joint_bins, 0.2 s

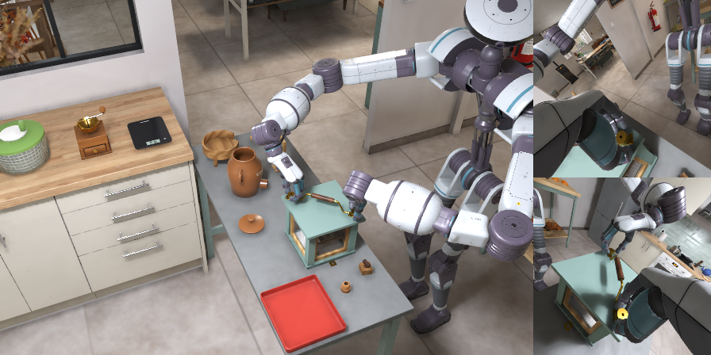R joints 84 32 -78 71 112 -76 -73, 738 -83 226, 0 1 -100, -29 96 1, 17, tips 22 39 153, 34 76 155, 8 77 154. L joints 79 46 -77 103 109 -73 -65, 564 93 226, 0 0 -100, 43 90 0, 34, tips 21 -31 153, 34 -85 154, 9 -86 154. Torso joints 558. Base. Camera 1320 1166 1514, -27 -70 -66, -93 37 -1

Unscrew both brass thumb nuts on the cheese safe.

136 105 122 94 133 76 52 5 128 128 128 128 128 128 128 128 128 134 108 124 109 136 79 62 73 128 128 128 128 128 128 128 128 128 127 128 128 128
